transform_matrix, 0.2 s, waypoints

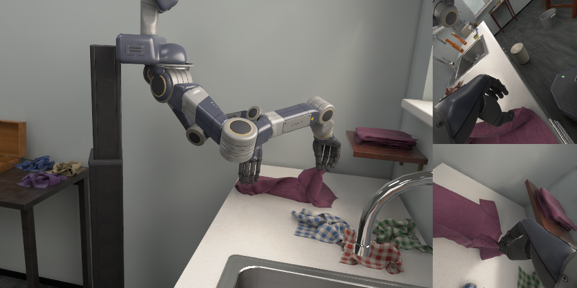R 581 -267 1058, 1 0 -100, 74 67 1, 0, tips 15 43 124, 22 51 126, 7 50 126, -13 47 122, -28 49 109. L 365 -135 975, 0 0 -100, 47 88 0, 38, tips 15 -20 125, 21 -73 125, 3 -73 125, -13 -73 121, -28 -76 109. Base. Camera -73 -1368 1442, 25 93 -25, 97 -24 5
right matrix: -0.669 0.743 0.006 0.581 0.743 0.669 0.003 -0.267 -0.002 0.006 -1.000 1.058; gripper: 0.000; thumb: 0.015 0.043 0.124; index: 0.022 0.051 0.126; middle: 0.007 0.050 0.126; ring: -0.013 0.047 0.122; little: -0.028 0.049 0.109
left matrix: -0.882 0.471 0.001 0.365 0.471 0.882 -0.001 -0.135 -0.002 0.000 -1.000 0.975; gripper: 0.038; thumb: 0.015 -0.020 0.125; index: 0.021 -0.073 0.125; middle: 0.003 -0.073 0.125; ring: -0.013 -0.073 0.121; little: -0.028 -0.076 0.109
base: 0.000 0.000 0.000

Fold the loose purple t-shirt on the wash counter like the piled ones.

right matrix: -0.642 0.767 -0.006 0.571 0.767 0.642 0.002 -0.283 0.006 -0.003 -1.000 1.057; thumb: 0.021 0.082 0.101; index: 0.018 0.027 0.114; middle: 0.005 0.037 0.120; little: -0.027 0.048 0.109
left matrix: -0.887 0.462 -0.004 0.366 0.462 0.887 0.002 -0.136 0.005 0.000 -1.000 0.977; thumb: 0.015 -0.021 0.125; little: -0.028 -0.075 0.109
